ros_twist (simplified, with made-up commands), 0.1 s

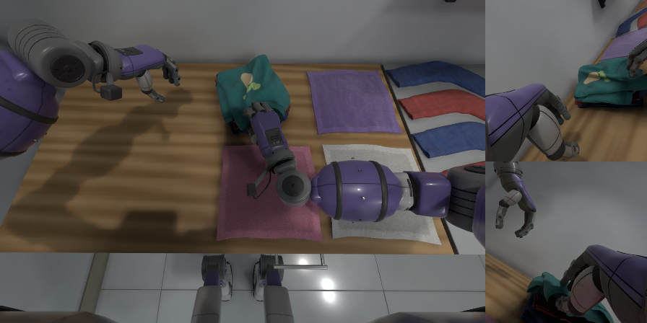R 468 -17 829, 72 32 -62, 62 12 78, 19, tips 15 30 125, 21 63 125, 4 64 126, -13 64 122. L 516 186 893, 14 -9 -99, -83 53 -17, 40, tips 15 -19 125, 21 -74 126, 4 -74 126, -13 -75 122. Base. Head 0 66. Camera 154 0 1263, 41 0 -91, 0 -100 0

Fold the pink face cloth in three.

right_twist: {linear: {x: 0.003, y: -0.007, z: 0.010}, angular: {x: 0.00, y: 0.00, z: 0.00}}
right_gripper: {position: 0.022}
right_thumb: {thumb_x: 0.000, thumb_y: 0.021, thumb_z: -0.001}
right_index: {index_x: 0.000, index_y: -0.015, index_z: 0.000}
right_middle: {middle_x: 0.000, middle_y: -0.024, middle_z: 0.001}
right_ring: {ring_x: 0.000, ring_y: -0.015, ring_z: 0.000}
left_twist: {linear: {x: 0.000, y: 0.000, z: 0.000}, angular: {x: 0.00, y: 0.00, z: 0.00}}
left_gripper: {position: 0.040}
left_thumb: {thumb_x: 0.000, thumb_y: 0.000, thumb_z: 0.000}
left_index: {index_x: 0.000, index_y: 0.000, index_z: 0.000}
left_middle: {middle_x: 0.000, middle_y: 0.000, middle_z: 0.000}
left_ring: {ring_x: 0.000, ring_y: 0.000, ring_z: 0.000}
cmd_vel: {linear: {x: 0.000, y: 0.000}, angular: {z: 0.00}}
head: {pan: 0.00, tilt: 0.00}
